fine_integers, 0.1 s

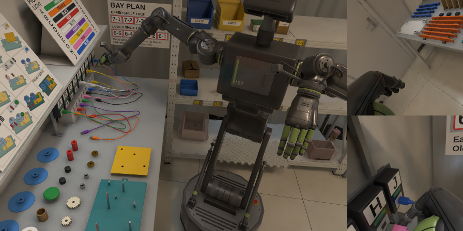R 12 -887 134, 30 -66 -69, -88 -48 7, 2, tips 16 34 125, 16 58 125, 7 45 63, -10 43 56, -22 42 51. L 460 177 373, 0 0 -100, -100 0 0, 96, tips 15 12 123, 21 -106 124, 4 -106 125, -13 -107 122, -28 -104 102. Base. Camera 1153 124 889, -73 -32 -60, -44 90 6
1158,-88721,13389,21966,-12621,8746,239,1644,3424,12457,1577,5800,12546,664,4527,6265,-1020,4289,5598,-2202,4179,5092,45972,17705,37260,22219,-22201,-25,9600,1507,1199,12309,2109,-10564,12424,398,-10618,12530,-1254,-10691,12154,-2814,-10436,10223,0,0,0

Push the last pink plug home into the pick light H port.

1179,-88863,13197,21401,-12910,9118,0,1761,4726,12019,1771,4494,12062,660,4533,6264,-1032,4315,5587,-2141,4103,5112,45968,17702,37263,22209,-22189,-12,9600,1507,1199,12309,2109,-10564,12424,398,-10617,12530,-1254,-10691,12154,-2814,-10436,10223,-1,3,-2
